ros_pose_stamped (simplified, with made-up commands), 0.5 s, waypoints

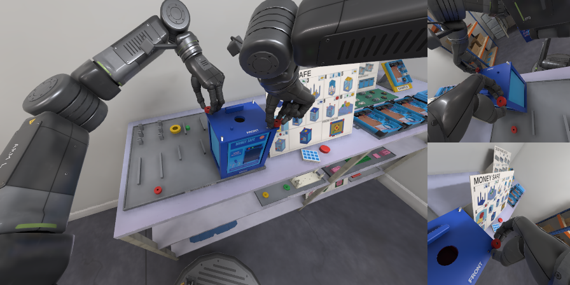R 487 -79 224, 1 -1 -100, 66 -75 2, 23, tips 14 27 124, 23 66 125, 6 66 125, -9 42 56, -22 41 51. L 526 119 221, 0 -2 -100, 48 88 -2, 23, tips 15 -28 124, 23 -66 125, 7 -65 125, -10 -42 56, -22 -42 51. Base. Head 12 38. Camera 156 18 471, 67 16 -73, 20 -98 -3
right_pose: {position: {x: 0.4872, y: -0.0786, z: 0.2245}, orientation: {x: 0.936, y: 0.353, z: 0.004, w: 0.009}}
right_gripper: {position: 0.0234}
right_thumb: {thumb_x: 0.0143, thumb_y: 0.0274, thumb_z: 0.1241}
right_index: {index_x: 0.0234, index_y: 0.0656, index_z: 0.1247}
right_middle: {middle_x: 0.0061, middle_y: 0.0660, middle_z: 0.1250}
right_ring: {ring_x: -0.0092, ring_y: 0.0419, ring_z: 0.0564}
right_little: {little_x: -0.0216, little_y: 0.0415, little_z: 0.0513}
left_pose: {position: {x: 0.5263, y: 0.1189, z: 0.2214}, orientation: {x: 0.248, y: 0.969, z: -0.010, w: 0.004}}
left_gripper: {position: 0.0231}
left_thumb: {thumb_x: 0.0149, thumb_y: -0.0277, thumb_z: 0.1242}
left_index: {index_x: 0.0232, index_y: -0.0665, index_z: 0.1252}
left_middle: {middle_x: 0.0066, middle_y: -0.0651, middle_z: 0.1250}
left_ring: {ring_x: -0.0096, ring_y: -0.0417, ring_z: 0.0563}
left_little: {little_x: -0.0220, little_y: -0.0419, little_z: 0.0511}
base: {forward: 0.0000, left: 0.0000, turn_left: 0.000}
head: {pan: 0.202, tilt: 0.663}

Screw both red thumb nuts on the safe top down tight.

right_pose: {position: {x: 0.4874, y: -0.0789, z: 0.2238}, orientation: {x: 0.792, y: 0.610, z: -0.001, w: 0.009}}
right_gripper: {position: 0.0250}
right_thumb: {thumb_x: 0.0145, thumb_y: 0.0266, thumb_z: 0.1243}
right_index: {index_x: 0.0234, index_y: 0.0666, index_z: 0.1250}
right_middle: {middle_x: 0.0060, middle_y: 0.0667, middle_z: 0.1252}
right_ring: {ring_x: -0.0102, ring_y: 0.0408, ring_z: 0.0626}
right_little: {little_x: -0.0216, little_y: 0.0397, little_z: 0.0565}
left_pose: {position: {x: 0.5272, y: 0.1192, z: 0.2203}, orientation: {x: -0.045, y: 0.999, z: -0.008, w: 0.003}}
left_gripper: {position: 0.0243}
left_thumb: {thumb_x: 0.0150, thumb_y: -0.0268, thumb_z: 0.1242}
left_index: {index_x: 0.0234, index_y: -0.0661, index_z: 0.1252}
left_middle: {middle_x: 0.0066, middle_y: -0.0653, middle_z: 0.1250}
left_ring: {ring_x: -0.0097, ring_y: -0.0412, ring_z: 0.0578}
left_little: {little_x: -0.0214, little_y: -0.0411, little_z: 0.0517}
